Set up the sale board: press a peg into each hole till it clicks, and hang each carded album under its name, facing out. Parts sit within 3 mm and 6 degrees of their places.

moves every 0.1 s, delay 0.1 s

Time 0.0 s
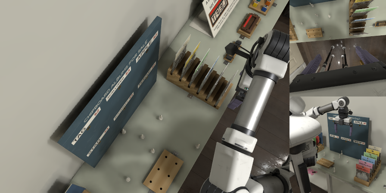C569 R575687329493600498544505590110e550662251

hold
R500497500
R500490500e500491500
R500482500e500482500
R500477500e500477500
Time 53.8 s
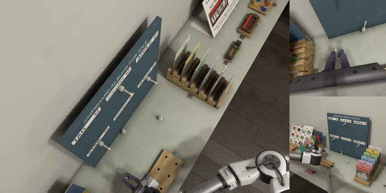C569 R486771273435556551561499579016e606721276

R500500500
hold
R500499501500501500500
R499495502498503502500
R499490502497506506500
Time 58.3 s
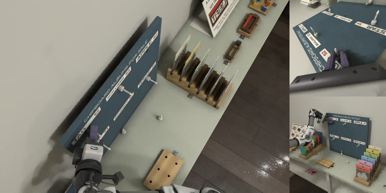C569 R467693300493548587468582452016e550707245

R500500501
R501500500
R502500499
hold
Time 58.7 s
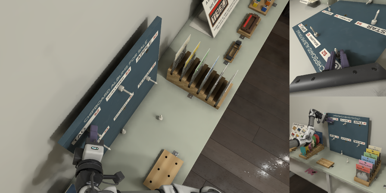C569 R467693300492548588468582452016e551708246

hold
R501500500500501500518
R500500500
hold
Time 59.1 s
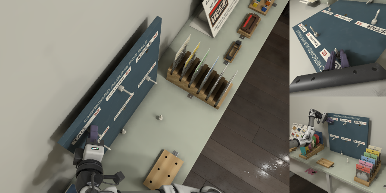C569 R467693300492547588467582453023e551708246

hold
hold
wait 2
R506498493
R514497485500499499500
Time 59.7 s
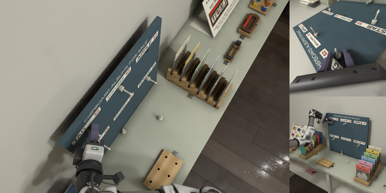C569 R467693300492547588467582453034e551708246

R523499479501497497500
R530504479502494493505e520523515
R531516493505489486500e531527522
R529528509507484480504e540529526
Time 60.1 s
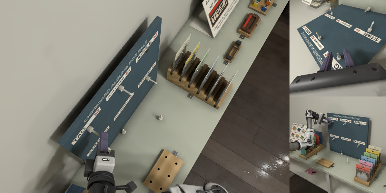C569 R476693292490546588474584453034e556716250

R528535519508481476500
R527537522508480474500
R526538522508480474500
R526539522508480475500
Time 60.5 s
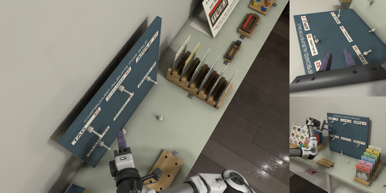C569 R488707299480541589516591462038e576728261

R526539522508480475505
R526538522508480475503
R526538521508480475500e555508509
R527539521508480474500e555503508
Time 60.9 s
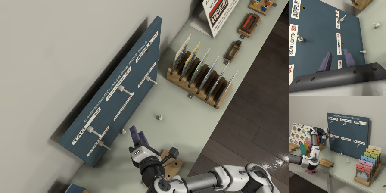C569 R501726310467539586562577488043e606738268

R527538521508480474500e553499506
R527539521508480475500e550495504
R527539521508480475500e547489504
R527539521508480475500
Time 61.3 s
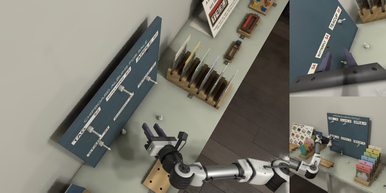C569 R512743319458543580586547520041e627736270

R526539521508481476500
R525538521507482477500
R521538520506484479500
R515536519505486483500
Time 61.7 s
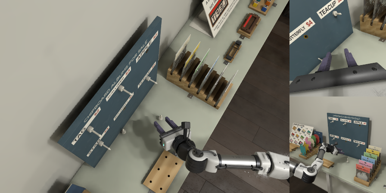C569 R522758327454549574588515545041e639729272

R506530515503492491500
R499522510501497497500
R496513504
hold
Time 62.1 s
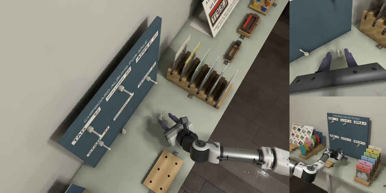C569 R525772334452553570582498557041e640727273

hold
hold
hold
hold
R498507503500500500492
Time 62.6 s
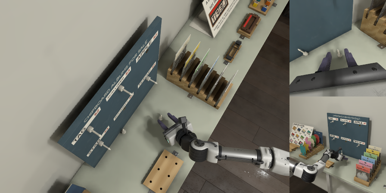C569 R525772334452553570582499557041e640727273

R496514507
R494519508499501500500
R494519508
R495517507
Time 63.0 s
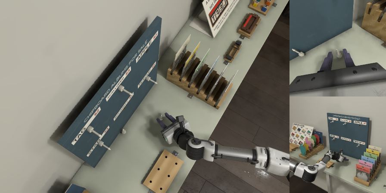C569 R523778337453554570583499556033e637729272

R496514506
R497508503
hold
R500500500
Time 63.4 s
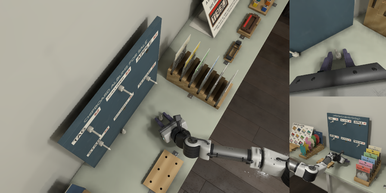C569 R522783339453554570583499556033e633732272

R500500500500500500467
hold
R500500500
hold
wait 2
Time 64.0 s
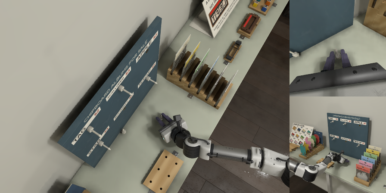C569 R522783339453554570583499556017e633732272

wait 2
R500499500
R500494500
R500487500
R500480500
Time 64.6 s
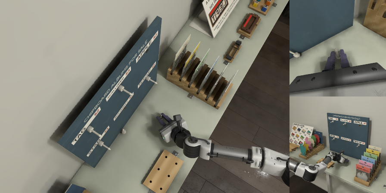C569 R522780339453554570583499556016e634730272

R500476500
R500477501
R500483501
R500492500
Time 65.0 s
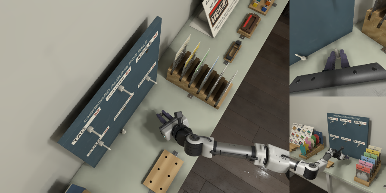C569 R522772339453554570583499556016e635726274

R500498500
hold
hold
R500494501499503503500
R500488503498506507500
